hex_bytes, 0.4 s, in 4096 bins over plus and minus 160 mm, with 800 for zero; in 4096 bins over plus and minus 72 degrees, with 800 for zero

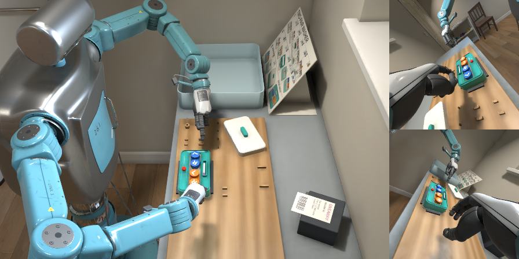R -50 937 681, 1 97 25, 46 -22 86, 33, tips 15 23 125, 24 71 125, 6 71 125. L -22 948 1030, -1 99 -16, -23 15 96, 0, tips 33 -78 95, 28 -110 122, 5 -40 64. Base. Camera 1067, -3 68 73, 100 5 0

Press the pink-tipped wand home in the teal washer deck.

800800800800800800A688008008008008008008008008007DD45498E7A47F9979FFF800800800800800800800800800800800800
